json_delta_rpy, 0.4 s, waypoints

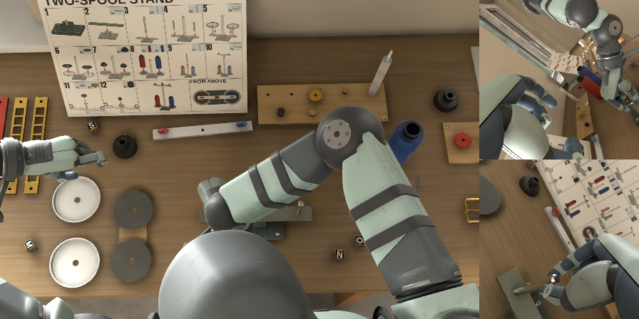R 373 89 870, 0 0 -100, 94 34 0, 1, tips 12 30 104, 14 49 105, 6 37 54, -9 34 49. L 383 278 1073, 9 -41 -91, -19 89 -42, 28, tips 13 -11 90, 13 -67 91, 5 -36 62, -8 -34 55. Base. Camera 77 30 1935, 35 0 -94, -3 -100 -1

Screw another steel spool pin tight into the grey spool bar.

{"right": {"position": {"x": 0.4, "y": 0.3, "z": 0.3}, "grip": 0.06, "thumb": {"thumb_x": -0.5, "thumb_y": -4.1, "thumb_z": 0.0}, "index": {"index_x": 1.0, "index_y": 4.5, "index_z": 0.0}, "middle": {"middle_x": 0.0, "middle_y": 0.8, "middle_z": 0.7}, "ring": {"ring_x": 0.0, "ring_y": 0.6, "ring_z": 0.5}}, "left": {"position": {"x": -0.1, "y": 0.1, "z": 0.0}, "thumb": {"thumb_x": -0.1, "thumb_y": 0.0, "thumb_z": -0.1}, "index": {"index_x": -0.2, "index_y": -0.5, "index_z": 0.0}, "middle": {"middle_x": 0.0, "middle_y": -0.5, "middle_z": -0.2}, "ring": {"ring_x": 0.0, "ring_y": 0.1, "ring_z": -0.8}}, "base": {"forward": 0.0, "left": 0.1, "turn_left": 0.0}}
